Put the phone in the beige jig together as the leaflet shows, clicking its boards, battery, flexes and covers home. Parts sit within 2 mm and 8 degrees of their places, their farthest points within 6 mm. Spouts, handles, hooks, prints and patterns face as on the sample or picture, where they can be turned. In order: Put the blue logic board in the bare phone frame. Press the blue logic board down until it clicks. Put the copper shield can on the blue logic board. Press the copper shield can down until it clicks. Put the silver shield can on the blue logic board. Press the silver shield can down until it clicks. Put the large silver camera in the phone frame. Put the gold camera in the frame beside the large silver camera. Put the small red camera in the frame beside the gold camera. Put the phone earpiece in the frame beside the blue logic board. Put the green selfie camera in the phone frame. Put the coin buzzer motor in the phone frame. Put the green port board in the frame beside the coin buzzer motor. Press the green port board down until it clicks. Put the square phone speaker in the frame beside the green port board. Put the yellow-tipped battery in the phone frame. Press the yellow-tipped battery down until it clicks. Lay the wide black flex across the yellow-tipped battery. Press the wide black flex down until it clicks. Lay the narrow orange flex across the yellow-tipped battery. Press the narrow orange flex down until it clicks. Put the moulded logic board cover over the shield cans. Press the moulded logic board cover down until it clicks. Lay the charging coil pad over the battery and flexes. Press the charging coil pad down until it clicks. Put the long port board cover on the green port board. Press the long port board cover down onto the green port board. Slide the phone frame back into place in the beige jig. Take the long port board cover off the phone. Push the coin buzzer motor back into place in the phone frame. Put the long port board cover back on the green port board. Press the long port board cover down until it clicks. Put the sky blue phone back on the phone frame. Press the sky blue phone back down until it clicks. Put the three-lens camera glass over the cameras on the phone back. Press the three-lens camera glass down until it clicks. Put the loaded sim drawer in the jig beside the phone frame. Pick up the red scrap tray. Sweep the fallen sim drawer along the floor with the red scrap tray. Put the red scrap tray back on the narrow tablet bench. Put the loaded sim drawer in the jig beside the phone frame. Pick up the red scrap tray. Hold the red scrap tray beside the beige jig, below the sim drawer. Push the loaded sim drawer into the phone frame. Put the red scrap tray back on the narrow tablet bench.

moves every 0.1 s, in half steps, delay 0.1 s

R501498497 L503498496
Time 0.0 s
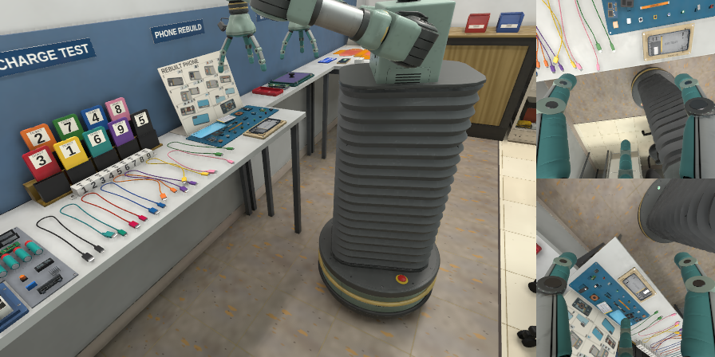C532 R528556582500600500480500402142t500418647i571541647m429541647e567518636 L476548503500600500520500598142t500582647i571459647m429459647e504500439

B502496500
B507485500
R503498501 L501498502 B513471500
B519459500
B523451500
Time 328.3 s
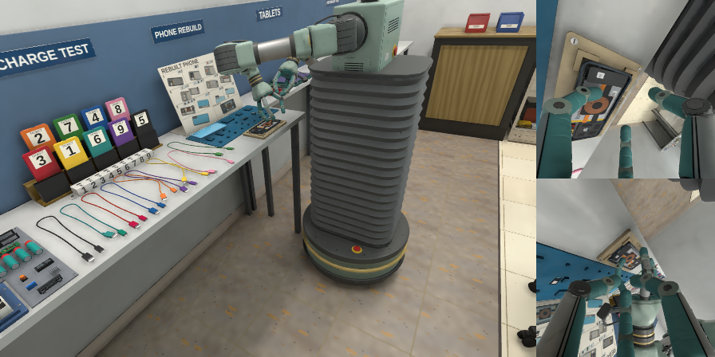C532 R506597582460569439497433426016t500484646i514508647m486508647e575598650 L497614556542586471585475546074t500545646i539477647m461478647e464543507

R501498497517474523500
R501500497517472523500
R501500497517472523500 Li500501500
R501500497518474524500
R501498497518474524500
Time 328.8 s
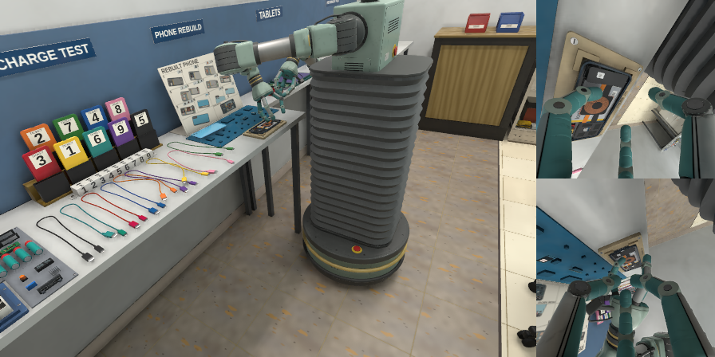C532 R505597581460570441526447420016t500484646i514508647m486508647e574594653 L497614556542586471585475546074t500545646i539477647m461478647e464543507

R500498496518474524500
R501498497517474523500
R501500497512482514500
R504498498506492506500
hold
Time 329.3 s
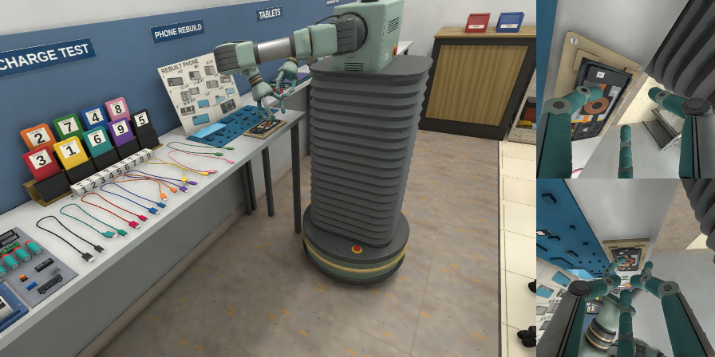C532 R505597581459571442549463421016t500484646i514508647m486508647e573591656 L497614556542586470585475546074t500545646i539478646m461478647e464543506

Li500500501
hold
hold
hold
hold
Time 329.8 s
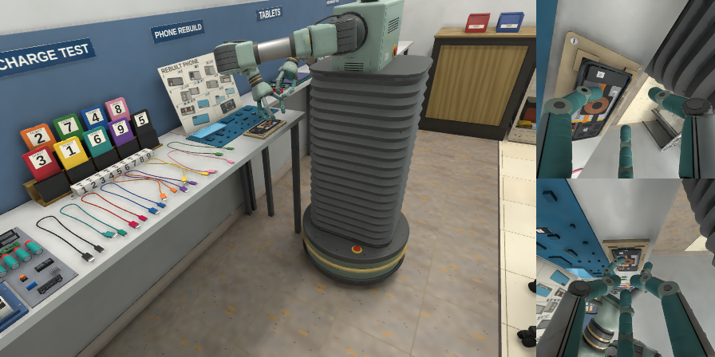C532 R505597580459571442550465421016t500484646i514508647m486508647e572591656 L497614556542586470585475546074t500545646i539478647m461478647e464543506

R503496501
hold
hold
hold
hold
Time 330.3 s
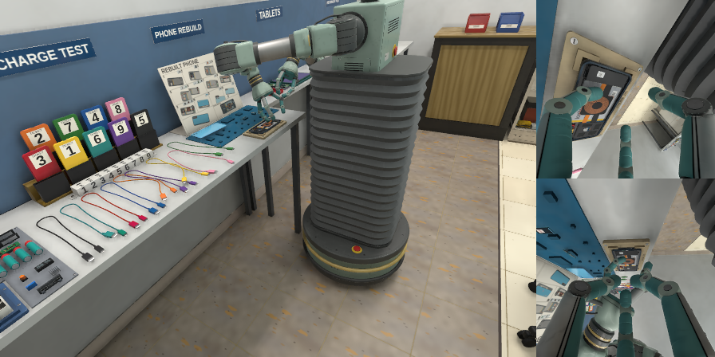C532 R505597581459571442550465421016t500484646i514508647m486508647e573590656 L497614556542586470585475546073t500545646i539478647m461478647e464543506

hold
hold
Li500499500
hold
hold
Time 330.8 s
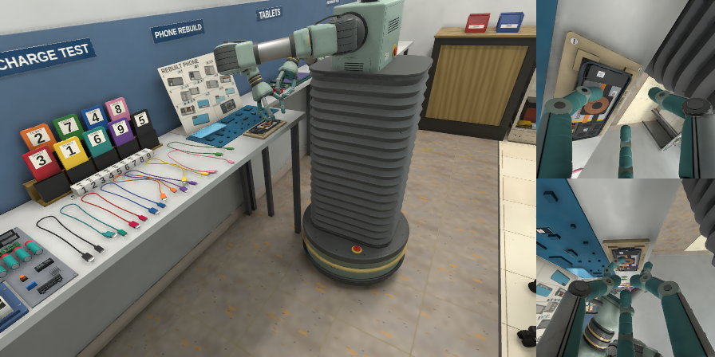C532 R505597581459571442550465421016t500484646i514508647m486508647e573590656 L497614556542586470585475546073t500545646i539478647m461478647e464543506

hold
hold
hold
hold
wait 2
L503498496504500498500i501500500
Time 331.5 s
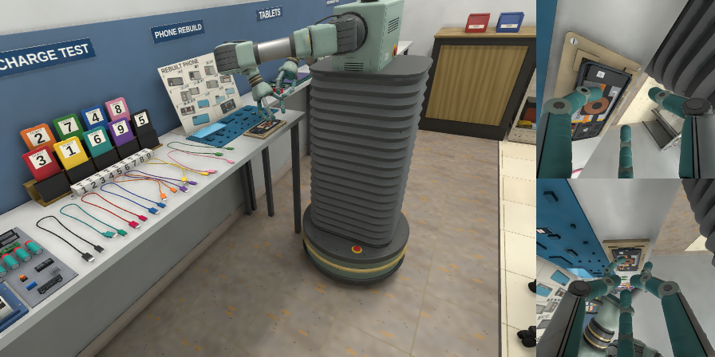C532 R505597581459571442550465421016t500484646i514508647m486508647e573590656 L497614556542586470585475546074t500545646i539477647m461478647e464543506

L502498495506500494500
L501496493510500492500
L499496494511500492500
L499496494513500491500i499500500
L499496494513500491500
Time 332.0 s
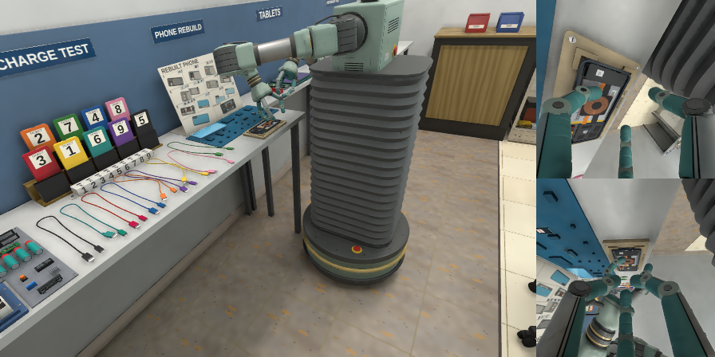C532 R505597580459571442550465421016t500484646i514508647m486508647e573590656 L497613555545586475584469545074t500545646i540477647m461478647e465544502

L499496494513500491500
L499496494513500491500
L497496495513500491500i498501500
L497496495513500491500
hold
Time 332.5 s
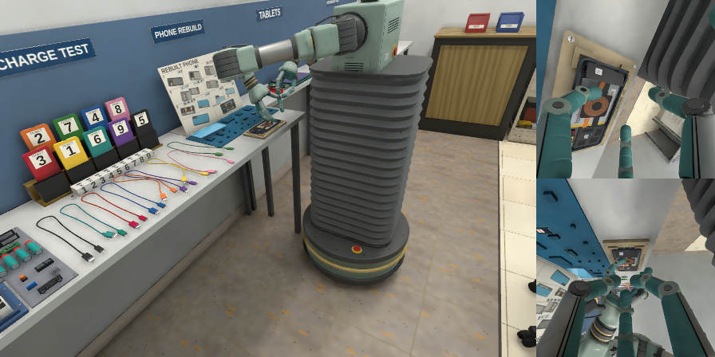C532 R505597580459571442550465421016t500484646i514508647m486508647e573590656 L496613554552584484581458541074t500545646i540477647m461478647e465545495

Li498501500
hold
hold
hold
Li497500499
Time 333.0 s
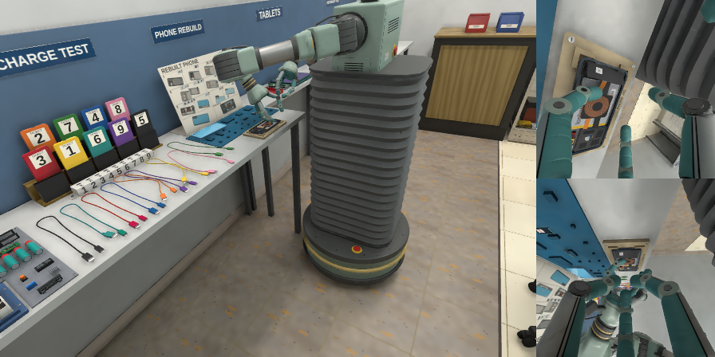C532 R505597580459571442550465421016t500484646i514508647m486508647e573590656 L495613554554583487580454539074t500545646i540478647m461478647e466546493

L504496500
hold
L504496500
hold
hold
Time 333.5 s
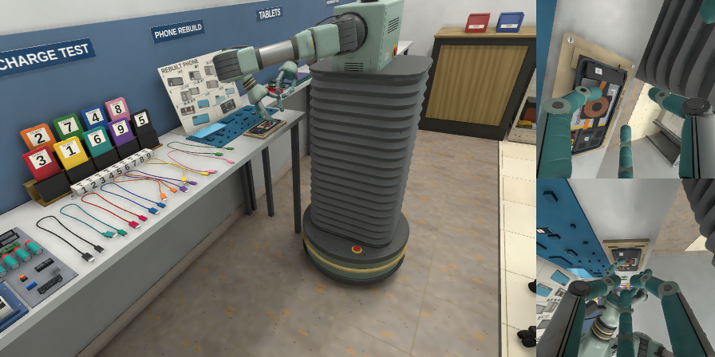C532 R505597580459571442550465421016t500484646i514508647m486508647e573590656 L496613554554583487580454539074t500545646i540477646m461478647e466546493

L503498501i496502500
L504498503502500499500
L506500503
L506500503502500499500
L505500502504500498500i497503500
L505500502505500497500
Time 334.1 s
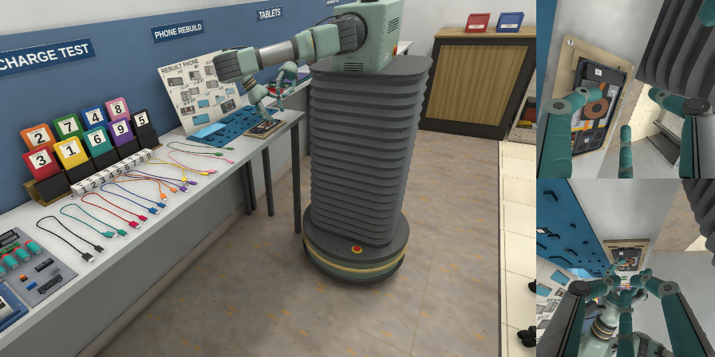C532 R505597580459571442550465421016t500484646i514508647m486508647e573590656 L496613555554583488580453539074t500545646i538476647m461478647e466546493

L505500502509500495500i498504500
L505500502510500492500
L504500500511502492500i500506500
L504498498511502492500i501506500
L505500497511502492500
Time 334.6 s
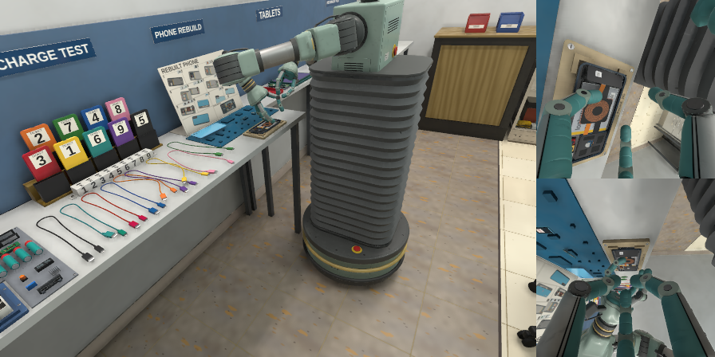C532 R505597580459571442550465421016t500484646i514508647m486508647e572590656 L496613555557582494578448536073t500545646i536474646m461478647e467548491

L505500497510500490500i502507500
L505500497510500490500i503507500
L505500497511502492500
Li504508501
Li505508501
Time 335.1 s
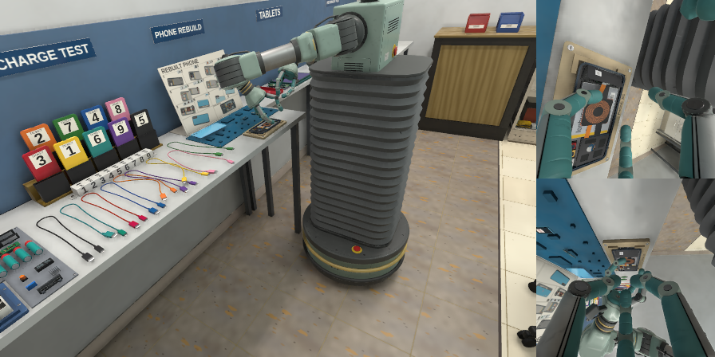C532 R505597580459571442550465421016t500484646i514508647m486508647e573590656 L495614554562579500575441532073t500545646i536475646m461478647e468549486

Li505509501
Li506509501
hold
Li507510500
R504496500 L508498502501502497500i508510500
Li509511500
hold
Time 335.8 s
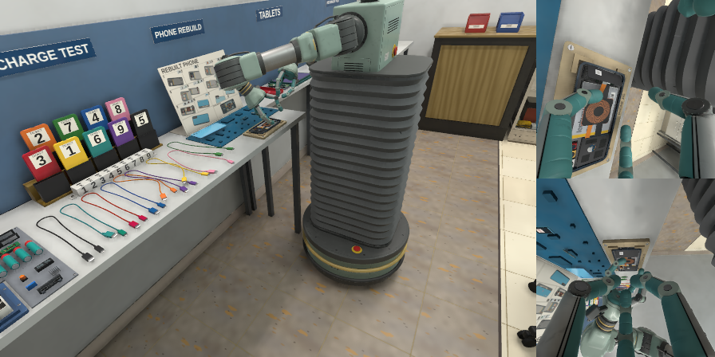C532 R505597580459571442550465421016t500484646i514508647m486508647e573590656 L495614554562578502574440530073t500545646i536475646m461478647e468550486

Rt500496500i504502500m496502500 Li510511500
R503500501502502499500t500487500i511506500m489506500 Li510511500
R503500501503504496500t500480500i518510500m482510500 Li510511500
R503502501503506494500t500475500i523513500m478513500
R502504499505508493500t500474500i524514500m476514500 Li499500500
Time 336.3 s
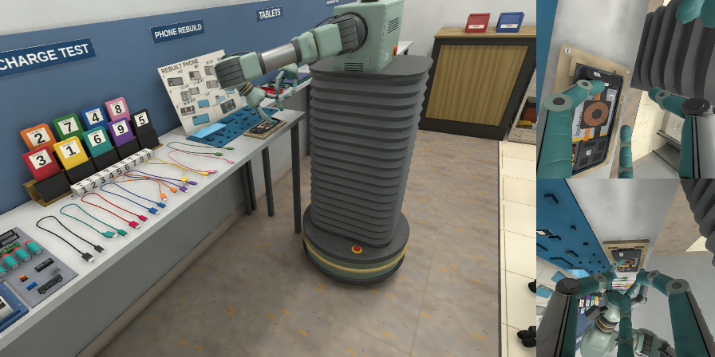C532 R505597581460572444549465420045t500468647i526515647m474515647e572590656 L496614555563577501574439530076t500545646i546486646m461478647e468550486

R501506497507508492500t500474500i525514500m475514500 Li495495500
R503506496506510490500t500474500i525514500m475514500 Li494493500
R502506499508510489500t500476499i523514499m477514499 L502498499i494493500
R504508498507512487500t500483499
R504508498508512486500i508505499m492505499
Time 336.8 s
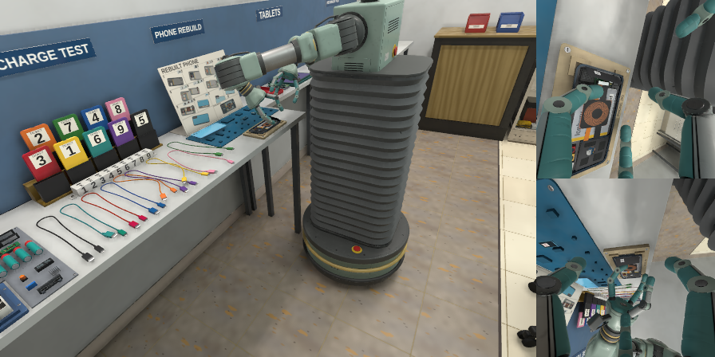C532 R505599580461577450541465416122t500431647i560534648m440534647e568588656 L496614554564577501574439529074t500545646i541480646m461478647e468550486

R502508499508512486500t500497500 Li499499500
R502510499510512485500
R502510499509514484500e470472498
R504512498509516484500e467462502
R504510498509516484500e466456505
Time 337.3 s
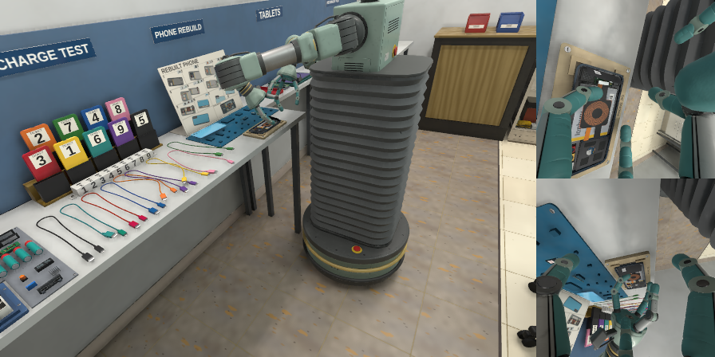C532 R505603580467586460526468409141t500422646i568539646m433539646e562584654 L496614554563577501574439529074t500545646i539478646m461478647e468550486

R503512496511516483500e464456501
R501512497511516483500e464454497
R502512499511516483500e466456496
R502510499511514483500e468464492
R504512498511514483500e468468488
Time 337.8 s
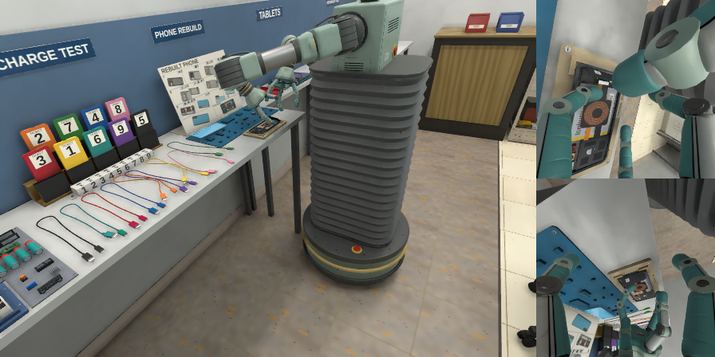C532 R505606580475593472509473404141t500422646i568539646m433539646e554573654 L496614554563577501574439529074t500545646i539477646m461478647e468550486

R502512499511514483500e470468487
R502510499509516484500e473474485
R502510499509516484500e474478482
R501510497510514485500e477488479
R502510499510512485500e479490478
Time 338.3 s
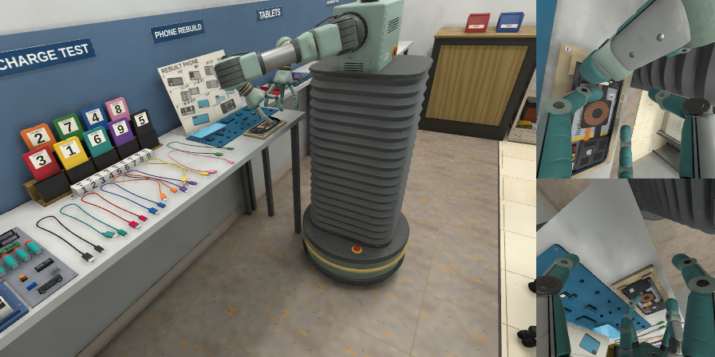C532 R505610580485597482494481402141t500422646i568539646m433539646e547567651 L496614554563577501574439529073t500545646i539478646m461478647e468550486

R502510499508512486500e482492480
R502510499508512486500
R502508499508512489500
R502506499508510489500e483486486
R502506499506510490500
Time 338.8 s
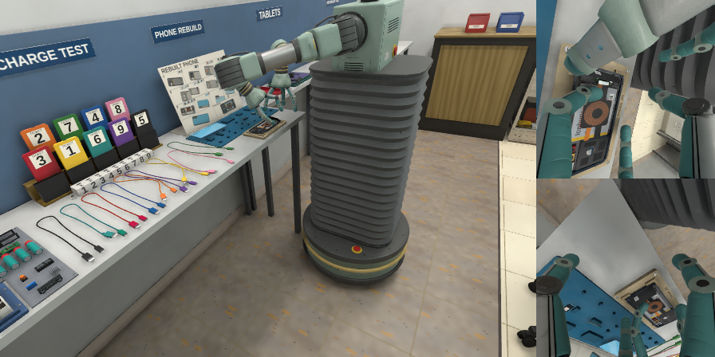C532 R505612580494599490484489402141t500422646i568539646m433539646e543564646 L496614554563577501574439529073t500545646i539478646m461478647e468550486

R502506499504508491500e485482490
R504504498503506494500
R503502501504506495500
R502502499503504496500
R501502497
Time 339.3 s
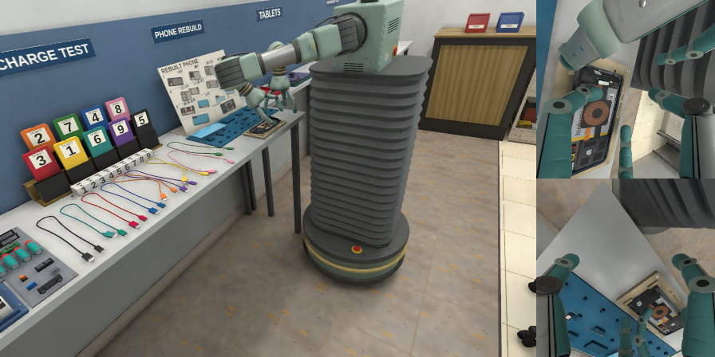C532 R505614579501600494477495403141t500422646i568539646m433539646e540561644 L496614554563577501574439529073t500545646i539478646m461478647e468550486

R502504495
R503504494
R502506492
R501506493
R501508493
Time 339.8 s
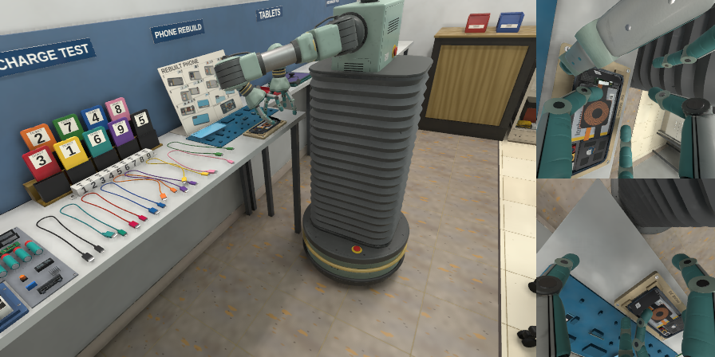C532 R505616578501600494476495403141t500422646i568539646m433539646e539562642 L496614554563577501574439529073t500545646i539478646m461478647e468550486

R501506493
R502506492
R502506492
R502504495
R502502495
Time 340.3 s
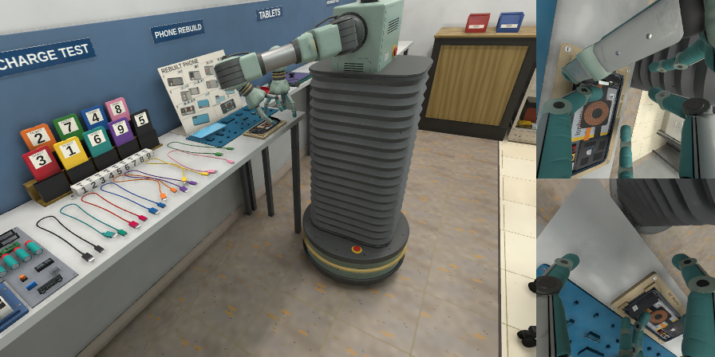C532 R505618576501600494476495403141t500422646i568539646m433539646e539563641 L496614554563577501574439529073t500545646i539478646m461478647e468550486

hold
hold
R503498501
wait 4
R504492503 L503496501t500492500i493504500m507504500
R502484504 L503494501t500488500i490506500m510506500
R503480505 L503490501t500488500i490506500m510506500
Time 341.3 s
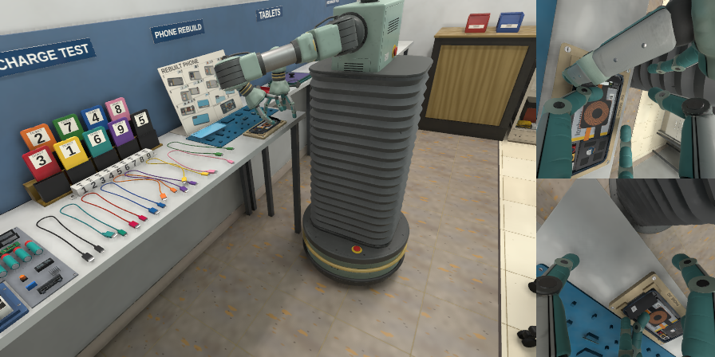C532 R505618576501600494476495403141t500422646i568539646m433539646e538564640 L496614554563577501574439529073t500544646i539478646m461478647e468550486

R503480505 L504488500t500488500i490506500m511506500
R505480504 L504484500t500489500i490506500m511506500
R505480504 L503482501t500495499i493504498m507504498
R509484504501506502500 L502484504498494505500t500480491i474515486m526515486
R519490506501512502500 L504490507500488512500t500499500i498501500m502501500
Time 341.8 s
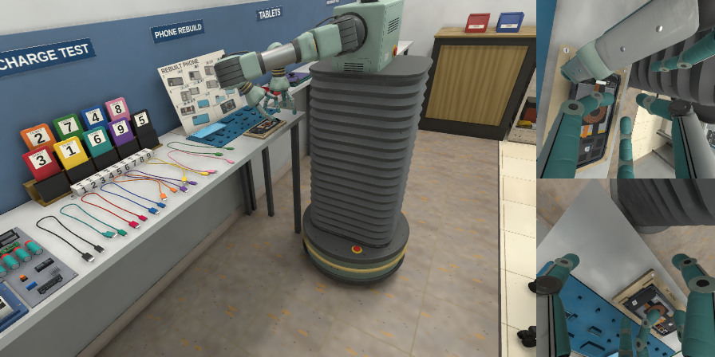C532 R505614577501600494476495403141t500422646i568539646m433539646e538561641 L496612554563577501574439529037t500526646i524486647m477487647e468549486

R529494507502518504500 L505492509498482517500t500484493i482511490m519511490
R538494511503522505500 L505494509499480519500t500507504i508495506m492495506
R543492513503528505500 L503492510497480520500t500507504i508495505m491495505
R549492514503532505500 L503492510497480520500t500510505
R551492513504534507500 L504492511497480520500
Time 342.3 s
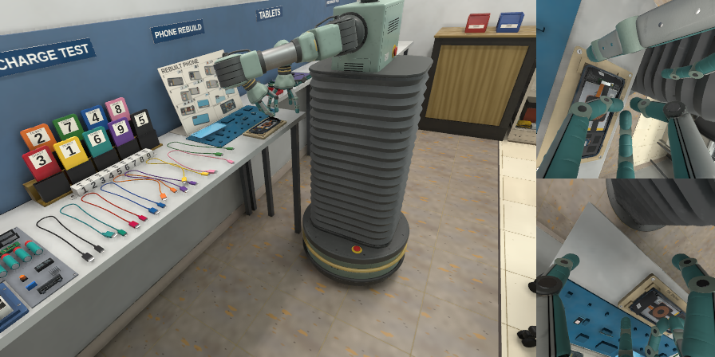C532 R511612579497600496462495407141t500422646i568539646m433539646e541562645 L496610556553584508576449540017t500519645i514492644m487492644e468547482

R553492514504534507500 L503494510495480521500t500501500
R553490514504534507500 L503494510495480521500
R551492513503532505500 L503494510494480519500
R548492512503530505500 L504496511494480519500
R542494511503526505500 L504498511494480519500
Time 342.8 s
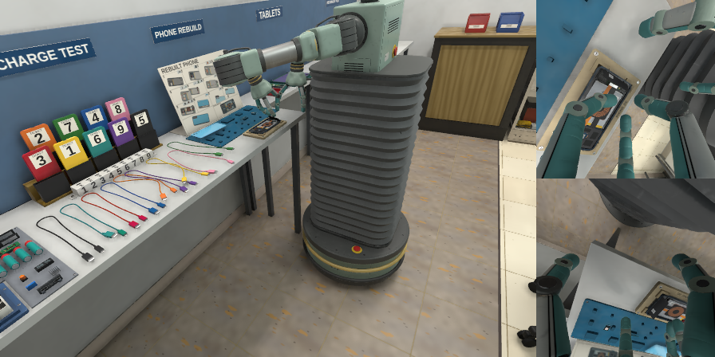C532 R522611582491600500439495421141t500422646i568539646m433539646e544564649 L495609558537592512575463554029t500523646i519489647m480489647e468546482

R534492511503522505500e509510504 L504500511492480518500
R525494509502516504500e509514500 L506502511492480518500
R516494505500510500500 L504504511492480518500
R508498502 L504504511492480518500
L503504510489480517500
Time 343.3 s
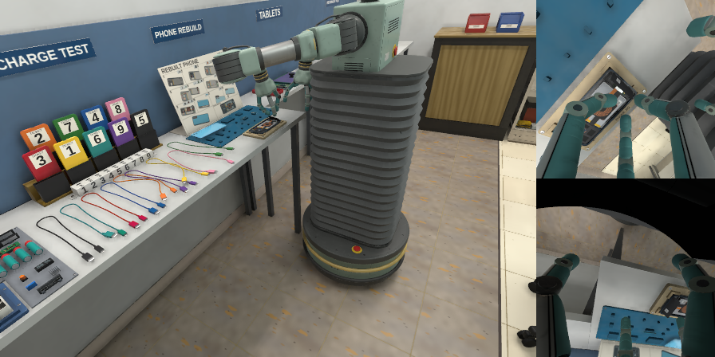C532 R529610584488599503427494432141t500422646i568539646m433539646e546567649 L495610561521597511570477568030t500523646i519489647m480489647e467545487

L503504510489480517500
L504504511489480517500
L504504511489480517500
L504506511488482516500
L503504510489484513500
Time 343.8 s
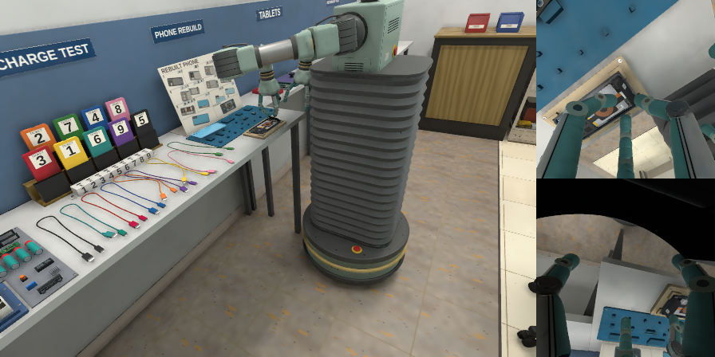C532 R529610584489599503427494432141t500422646i568539646m433539646e546567649 L495612563507600506561491579030t500523646i519489647m480489647e465544496

hold
L504498503497496504500
hold
hold
hold
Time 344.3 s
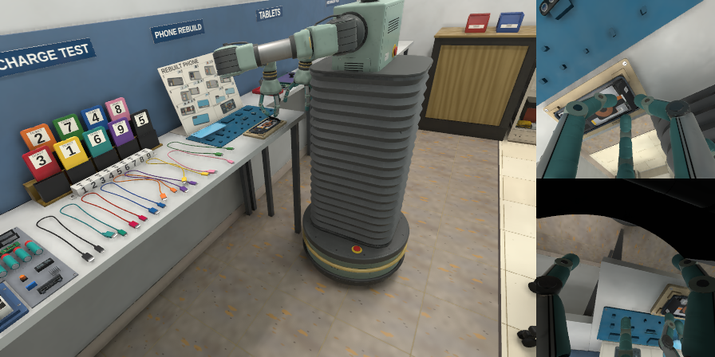C532 R529610584489599503427494432141t500422646i568539646m433539646e546567649 L495613565500600500554500584030t500523646i519489647m480489647e465544502

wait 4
R504498500
hold
hold
hold
L502504499
L500512500
L500518500
L503518501
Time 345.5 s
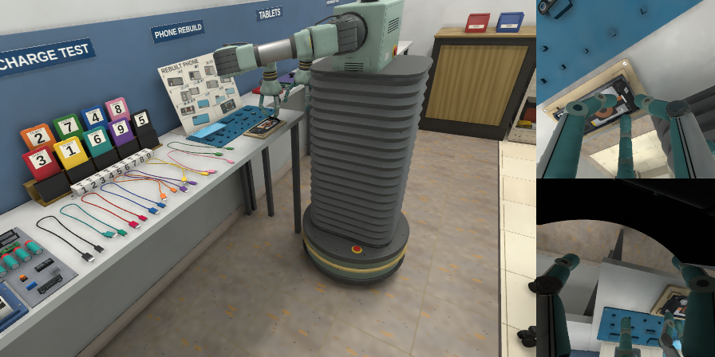C532 R530610584489599503427494432141t500422646i568539646m433539646e546567649 L495613564500600500554500584030t500523646i519489647m480489647e465545502

L505516502
L507514505
L508508511
L509502513
L508498510
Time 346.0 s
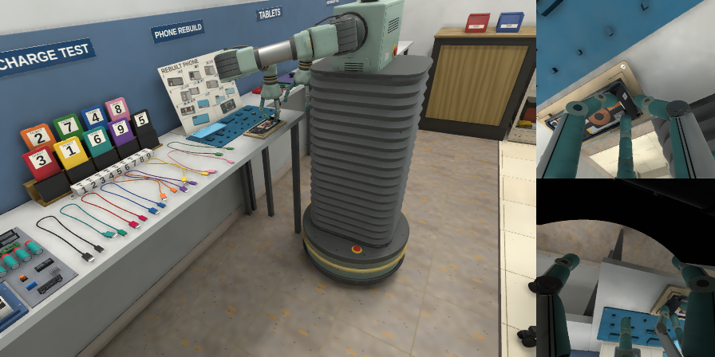C532 R530610584489599503427494432141t500422646i568539646m433539646e546567649 L495618565500600500554500584030t500523646i519489647m480489647e465547504

hold
hold
hold
Lt500495500i495503500m505503500
hold
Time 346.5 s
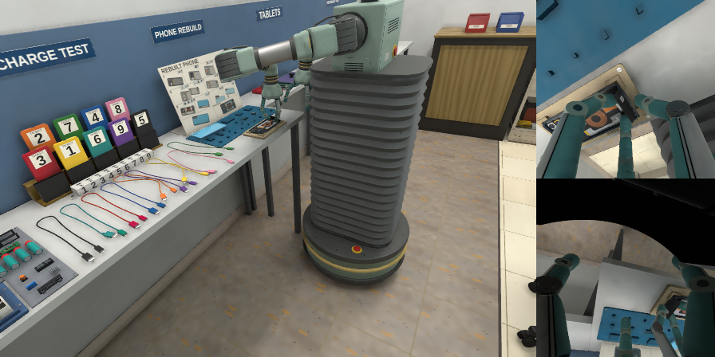C532 R530610584489599503427494432141t500422646i568539646m433539646e546567649 L496618567500600500554500584029t500523646i519489647m480489647e465548505

Lt500495500m505503500
Lt500495500i495503500m505503500
Lt500495500i495503500m505503500
Lt500495500i495503500m505503500
Lt500495500i495503499m506503499
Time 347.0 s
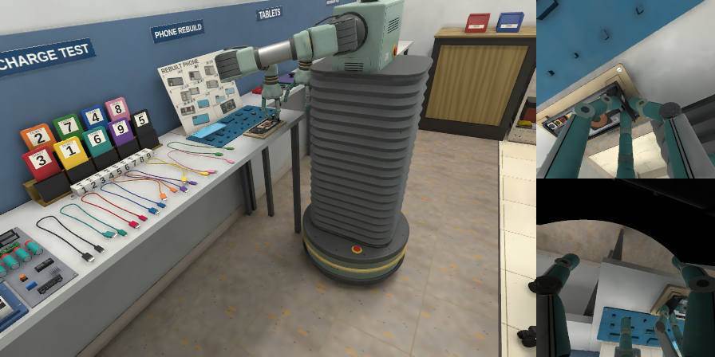C532 R530610584489599503427494432141t500422646i568539646m433539646e546567649 L496618567500600500554500584014t500515647i513492647m487493647e465548505

Lt500495500i495503499m506503499
Lt500495500i495503500m505503500
Lt500499500m505503500
Lt500499499i499501499m502501499
Lt500495497i495503496m505503496
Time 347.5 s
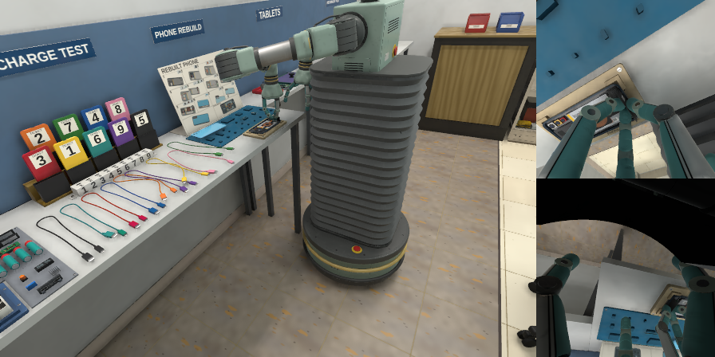C532 R530610584489599503427494432141t500422646i568539646m433539646e546567649 L496618567500600500554500584002t500510647i507495648m493496648e465548505

Lt500494497i494503496m506504496
hold
hold
hold
Lm506504496
hold
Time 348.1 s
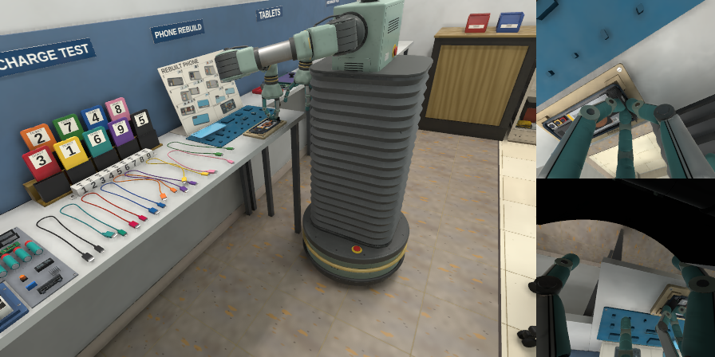C532 R530610584489599503427494432141t500422646i568539646m433539646e546567649 L496618566500600500554500584000t500509646i507496646m494496647e465548505

hold
L503494501
L503490501
L502486499
L502486499
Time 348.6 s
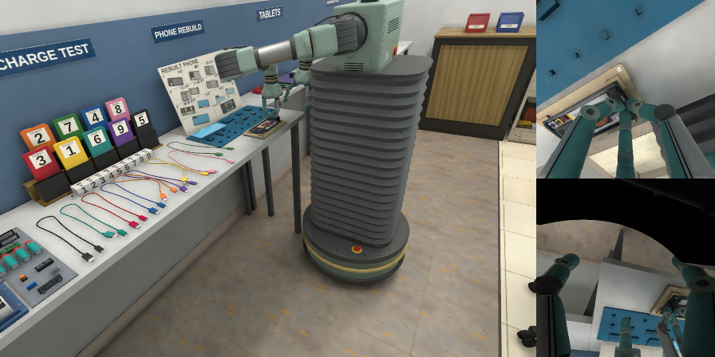C532 R530610584489599503427494432141t500422646i568539646m433539646e546567649 L496617567500600500554500584000t500509646i507496646m494496647e465547505

L501488497
L500488496
hold
hold
hold
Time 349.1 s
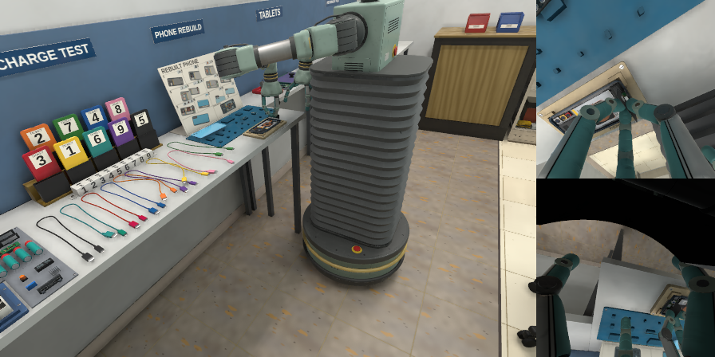C532 R530610584489599503427494432141t500422646i568539646m433539646e546567649 L496615566500600500554500584000t500509646i507496646m494496647e465546504

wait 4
L499484494502500499500
L494474485504500498500
L479474461509500495500
L466486441511500492500
L453494423514502488500
L450498418517502486500
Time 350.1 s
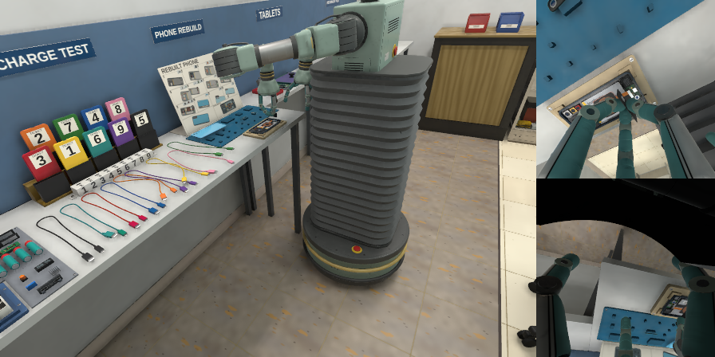C532 R530610584489599503427494432141t500422646i568539646m433539646e546567649 L492612560503600505554495584000t500509646i507496646m494496647e466544492

L450498418518502488500
L450498418518500488500
L450496420517500489500
L450498418517500489500
L451498420517502489500
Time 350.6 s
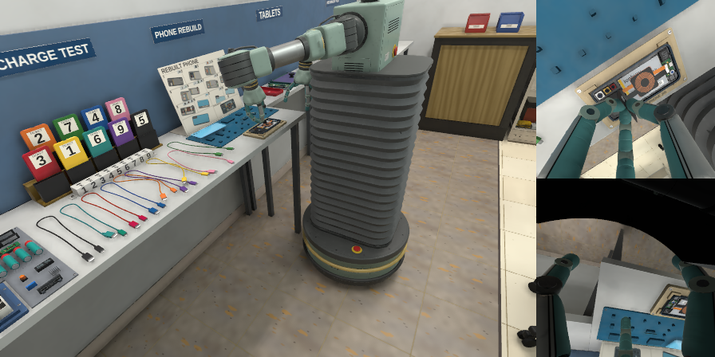C532 R530610584489599503427494432141t500422646i568539646m433539646e546567650 L480612541514597519553477581000t500509646i507496646m494496647e477542461

L450498418517502489500
L450498418516502487500
L453504423516502487500
L465524444513502491500
L480546468
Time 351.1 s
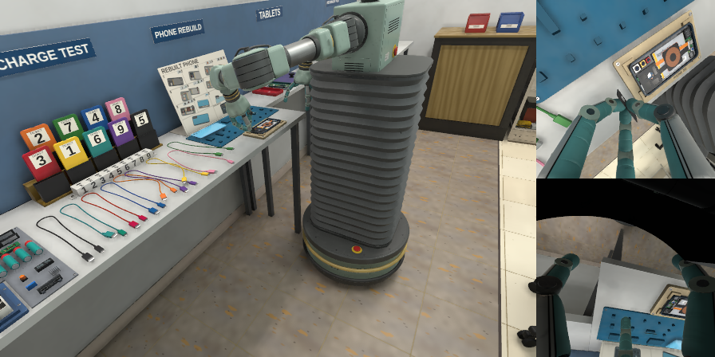C532 R530610584489599503427494432141t500422646i568539646m433539646e546567650 L468612522524592531551461577000t500509646i507496646m494496647e489540445

L494550485
L500538496500500500500
L503520501
hold
hold
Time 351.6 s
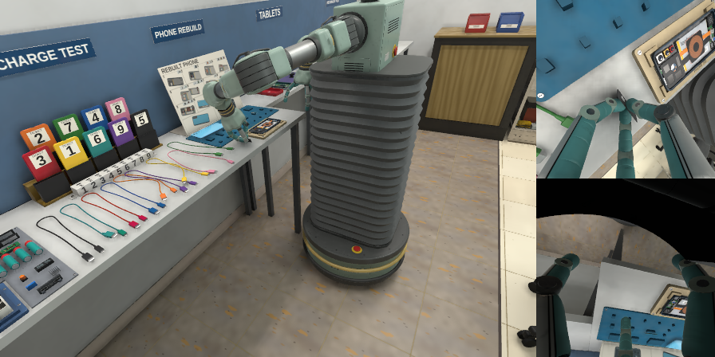C532 R530610584489599503427494432141t500422646i568539646m433539646e546567650 L465621518526590534550457575000t500509646i507496646m494496647e489542444

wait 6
L502498499
hold
hold
L503498501
hold
hold
L503496501494500506500t500498499i497502498m503502498
L502496499487500509500t500499500i499500500m501500500
